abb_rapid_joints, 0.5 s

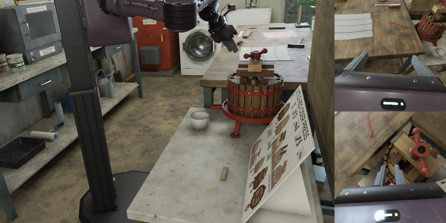R joints 73 58 -71 119 -69 -27 -58, 533 -165 341, 55 18 -81, 32 -95 1, 20. L joints 3 123 -42 116 15 26 -89, 482 372 378, 63 -53 -57, -64 -76 0, 110. Torso joints 779. Base. Camera 26 -1342 624, 16 90 -40, 98 -21 -7
T_ROB_R: MoveAbsJ [73.4,58.4,-70.7,119.2,-69.1,-27.2,-57.5], vmax, fine, tool0;
T_ROB_R: g_MoveTo 20.4;
T_ROB_L: MoveAbsJ [3.4,123.2,-42.1,116.0,15.1,25.9,-89.1], vmax, fine, tool0;
T_ROB_L: g_MoveTo 110.0;
Set_torso [778.6];
Set_base [0.0,0.0,0.0];

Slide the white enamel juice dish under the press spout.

T_ROB_R: MoveAbsJ [53.8,78.7,-77.8,133.9,-32.4,-30.9,-87.3], vmax, fine, tool0;
T_ROB_R: g_MoveTo 96.4;
T_ROB_L: MoveAbsJ [3.2,123.0,-41.7,115.9,14.9,25.9,-89.0], vmax, fine, tool0;
